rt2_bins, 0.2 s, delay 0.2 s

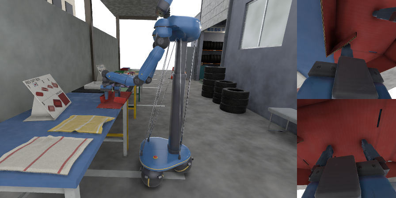R 481 -76 815, 1 0 -100, -5 -100 0, 94. L 559 69 848, 0 0 -100, -100 9 0, 0. Base. Camera 196 1505 1232, -2 -97 -26, -100 1 3

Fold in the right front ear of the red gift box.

0 128 128 128 128 128 128 0 128 123 128 128 128 128 255 128 128 128
